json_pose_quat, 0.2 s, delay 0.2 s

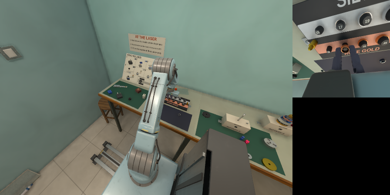R 121 -560 39, 0 1 -100, -100 1 0, 19. Base. Camera -20 112 648, 36 -64 -68, -87 -49 0
{"arm": {"position": [0.121, -0.560, 0.039], "rotation": [0.004, -0.705, 0.709, 0.002], "gripper": 0.019}, "base": [0.000, 0.000, 0.000]}

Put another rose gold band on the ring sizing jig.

{"arm": {"position": [0.121, -0.560, 0.027], "rotation": [0.004, -0.705, 0.710, 0.002], "gripper": 0.000}}
